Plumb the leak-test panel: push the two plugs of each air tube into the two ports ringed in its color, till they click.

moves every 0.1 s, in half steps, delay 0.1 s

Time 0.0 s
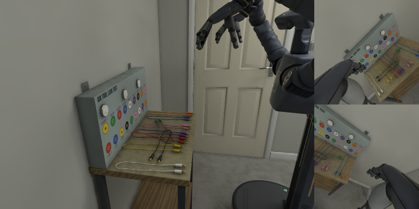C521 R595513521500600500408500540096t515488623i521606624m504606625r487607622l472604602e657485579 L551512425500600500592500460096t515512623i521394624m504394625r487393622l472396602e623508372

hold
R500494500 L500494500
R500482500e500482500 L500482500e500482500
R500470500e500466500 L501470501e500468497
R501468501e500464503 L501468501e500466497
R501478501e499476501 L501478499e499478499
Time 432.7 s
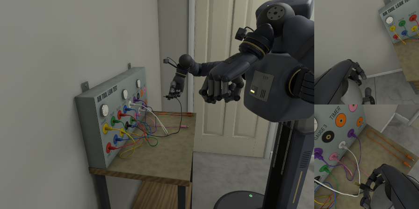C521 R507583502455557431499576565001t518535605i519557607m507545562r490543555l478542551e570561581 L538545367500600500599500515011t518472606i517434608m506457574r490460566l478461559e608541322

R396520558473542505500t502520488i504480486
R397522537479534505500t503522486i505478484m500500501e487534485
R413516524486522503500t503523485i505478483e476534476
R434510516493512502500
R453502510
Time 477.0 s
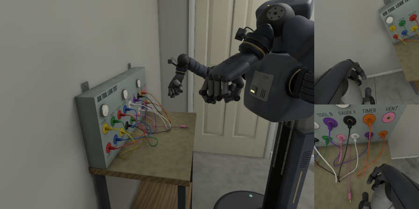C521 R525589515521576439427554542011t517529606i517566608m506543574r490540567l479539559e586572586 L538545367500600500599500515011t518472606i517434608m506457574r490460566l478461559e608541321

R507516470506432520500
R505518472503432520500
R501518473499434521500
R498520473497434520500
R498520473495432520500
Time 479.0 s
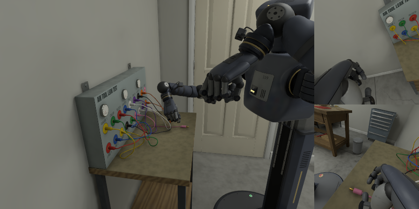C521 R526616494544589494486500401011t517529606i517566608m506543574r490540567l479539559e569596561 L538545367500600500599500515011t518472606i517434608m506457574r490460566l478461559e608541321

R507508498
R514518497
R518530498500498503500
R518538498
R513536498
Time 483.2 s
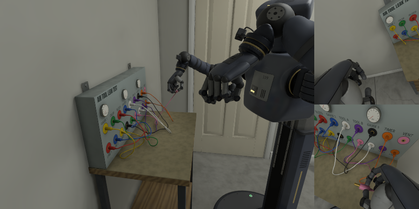C521 R524583523520581444413541528002t519535606i521557608m506546562r490543555l478542550e594566590 L538545367500600500599500515011t518472606i517434608m506457574r490460566l478461559e609541321

R475494546493566485500
R472496543490566487500
R469502540489566489500
R466506534487566490500
R462508533487566490500t501512494i500488492l500499501
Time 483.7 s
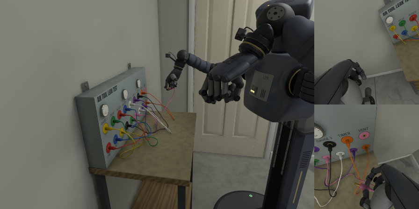C521 R515582534490573433451555568002t518535606i521557608m506546562r490543555l478542550e594564590 L538545367500600500599500515011t518472606i517434608m506457574r490460566l478461559e608541321

R457514530487568493500t502510495i500489493
R452518529486568495500t502512494i500488492
R447518526484566499500t503515492i499486491m500499501
R440518528483564500500t502512494i502489494m500499500
R431518528486558500500t502515492i503486492
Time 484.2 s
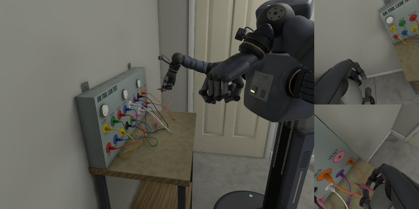C521 R499586542452565441499567574001t519535606i518557607m506545563r490543555l478542551e588566588 L538545367500600500599500515011t518472606i517434608m506457574r490460566l478461559e608541321

R431514525490546502500t501510495i502490494
R445508516496528501500t501513493i503487492
R462502510499512501500t501516491i503485490
R482500504499504501500t501515492i503485491
Rt501510495i502489494m500501500l500501499
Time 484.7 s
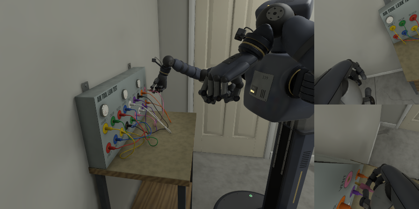C521 R486588547439562451516571569001t519535606i519557608m506545562r490543555l478542551e578573582 L538545367500600500599500515011t518472606i517434608m506457574r490460566l478461559e608541321

hold
Rl501500500
hold
R499500501
R496500504500496500500t501512494i503488493
R493500507500492500500
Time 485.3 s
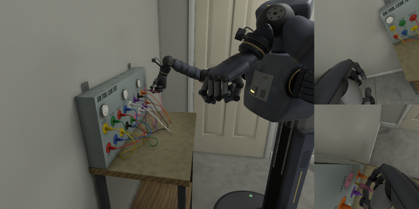C521 R485588547439562451516571569002t519535606i518557608m506546562r490543555l478542551e578573582 L538545367500600500599500515011t518472606i517434608m506457574r490460566l478461559e608541321

R490500504
R489500503
R490500502
R493500502
hold
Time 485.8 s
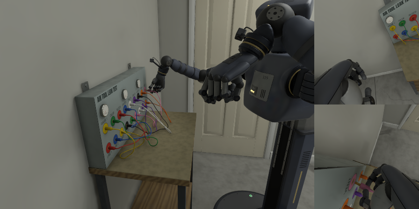C521 R483589548441562449514571569001t519535606i518557608m506546562r490543555l478542551e576574580 L538545367500600500599500515011t518472606i517434608m506457574r490460566l478461559e608541321

hold
hold
R499500501
R497500503501498501500
R496500501
R496500501
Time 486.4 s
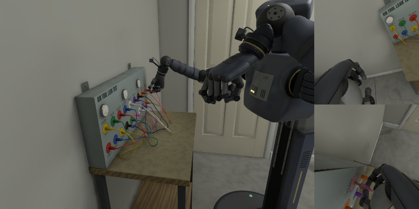C521 R482589548441562449513570570001t519535606i519557608m506546562r490543555l478542551e576574580 L538545367500600500599500515011t518472606i517434608m506457574r490460566l478461559e608541321

R493500502
R493500502
R493500502
R493500502t501513493i503487491
Rt502516491i504484489
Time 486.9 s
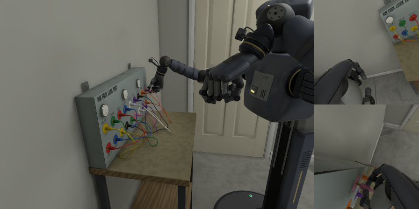C521 R481589549441562448513570570001t519535606i518557608m506546562r490543555l478542551e575574580 L539545367500600500599500515011t518472606i517434608m506457574r490460566l478461559e608541321

Rt502518489i504482487
Rt503521487i505480485
Rt503523485i505478482
Rt504525483i506476480
R496496504499502501500
R494494506500502503500
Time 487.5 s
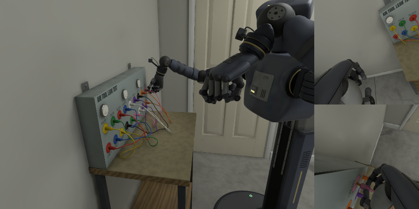C521 R481589549441562449513570570001t518535605i518557607m506546562r490543555l478542551e575574580 L538545367500600500599500515011t518472606i517434608m506457574r490460566l478461559e608541321

R494494509500502503500
R494492509501506504500
R493492507501516504500
R490494504502526507500
R484494504503530508500
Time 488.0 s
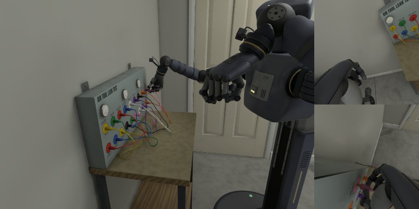C521 R480588550435561454517570569001t518536606i518558608m506546562r490543555l478542551e574575579 L539545367500600500599500515011t518472606i517434608m506457574r490460566l478461559e608541321

R482494504503526506500
R480492506501516504500
R476492507499504501500
R476494507499500499500t506526481i507473478
R475494506500498500500
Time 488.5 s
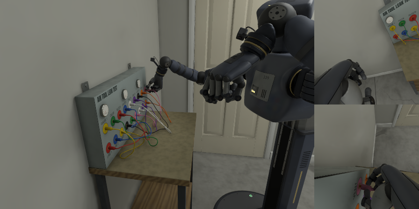C521 R478587550428560464525570567001t515537605i518559608m506546562r490543555l478542551e571576576 L539545367499600500599500515011t518472606i517434608m506457574r490460566l478461559e608541322

R475496506
R473498507
R473498507t507524483
R475496506
hold
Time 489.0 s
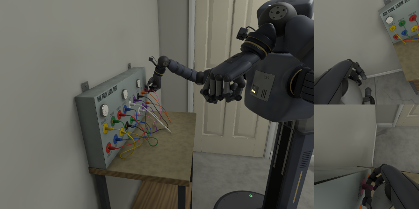C521 R476587550429560464525570567000t514538604i518561608m506546562r490543555l478542551e570576576 L539544367499600500599501515011t518472606i517434608m506457574r490460566l478461559e608541322

hold
R479498507
hold
R482498507t508522485i507471480m500499501
R487498504t506515498i504477493m500499503r500499502l500499501
R493498502500500500500t504492515i499502512m500498507r500498506l501499503
R497500500t498472519i497523516m500499506r500498509l501498507
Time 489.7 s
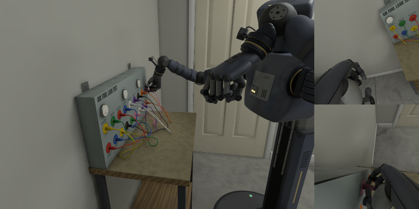C521 R477586551428560464525570567000t514539606i518560611m506545564r490542557l478541551e570576576 L539545367500600500599500515011t518472606i517434608m506457574r490460566l478461559e608541322

R497502494500498500500t500464515i497532512m500499508l500499505
R507496498501496499500t500463507i499528504m500500506l500499503
R518484504501490499500t506470501i500511500r500500503l500500502
R541474504503478497500t506480499
R559468499507464496500t502498500i500499500l500500502
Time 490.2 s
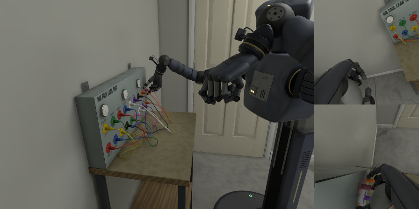C521 R480584551431561460521569569057t515495624i515592625m506543574r490541566l479539558e574573579 L538545367500600500599500515011t518472606i517434608m506457574r490460566l478461559e609541321

R563472481510450493500t499508501i500499500
R556482460513440490500t499511501
R545492446514438491500t499507500
R536496440514438494500t500504500
R535498442516438496500
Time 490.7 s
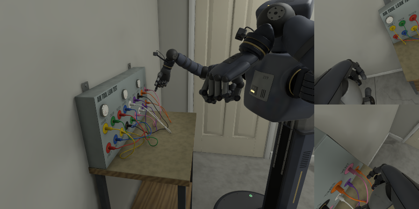C521 R496579541461570440488560579051t515502624i515591625m506544574r490541566l478539559e579568584 L538545367500600500599500515011t518472606i517434608m506457574r490460566l478461559e608541321

R536498443516436498500
R536498443516436498500
R533498443517438500500
R533500443516438501500e484496493
R532500444514440503500e489480500
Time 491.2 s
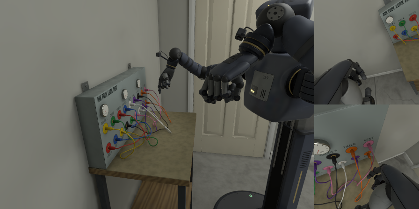C521 R507579525499580440444549567050t515503624i515591625m506544574r490541566l478539559e575568582 L538545367500600500599500515011t518472606i517434608m506457574r490460566l478461559e608541321

R528498454511450506500
R522498466509462506500
R512498481504478501500
hold
hold
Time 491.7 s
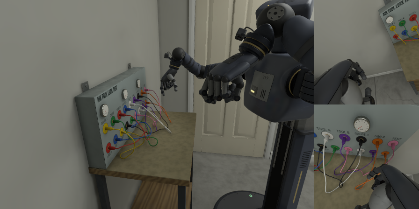C521 R513579516517585450422542546049t515503624i515591625m506544574r490541566l478539559e573567581 L538545367500600500599500515011t518472606i517434608m506457574r490460566l478461559e608541322

hold
R500500500
hold
hold
hold
